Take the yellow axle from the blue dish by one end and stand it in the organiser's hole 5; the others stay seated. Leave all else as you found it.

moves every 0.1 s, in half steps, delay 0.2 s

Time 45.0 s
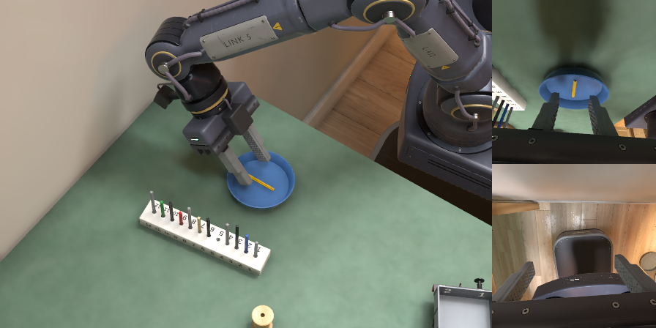C557 R540728517500600500548500588110e612657546 L509760417549581468555500583032e544668427

L503510501
hold
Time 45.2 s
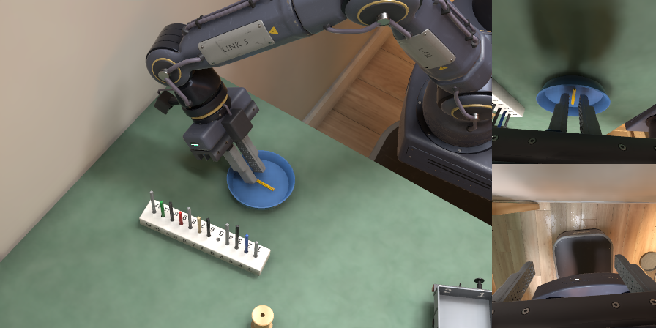C557 R540728517500600500548500588110e612657546 L509763417549581468555500583013e543669427

hold
L502498499500500500487
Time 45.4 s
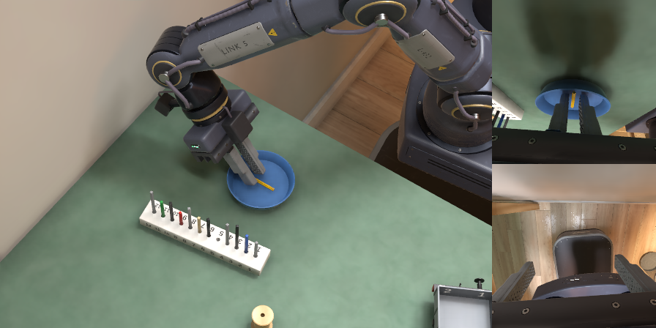C557 R540728517500600500548500588110e612657546 L508764417549581468555500583013e542670427

hold
hold
hold
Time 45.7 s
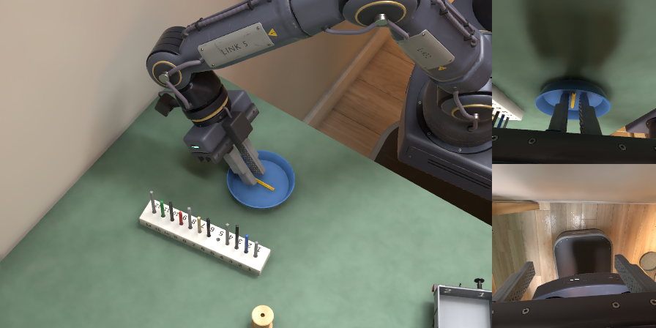C557 R540728517500600500548500588110e612657546 L508764417549581468555500583013e542670427

hold
hold
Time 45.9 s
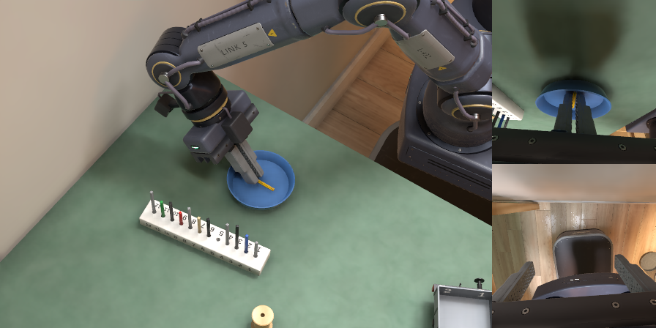C557 R540728517500600500548500588110e612657546 L508764417549581468555500583004e542670427

L503496501
L503490501
L503482501
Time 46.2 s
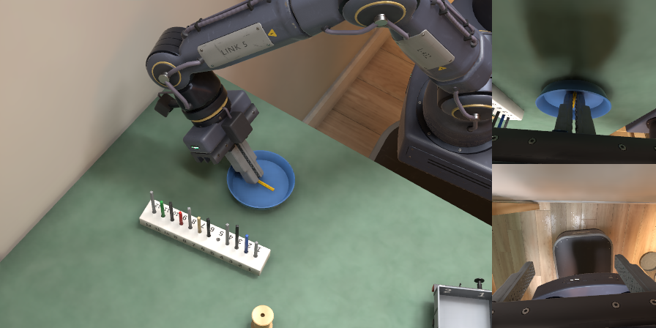C557 R540728517500600500548500588110e612657546 L508764417549581468555500583004e542670427

L501470502
L503464501
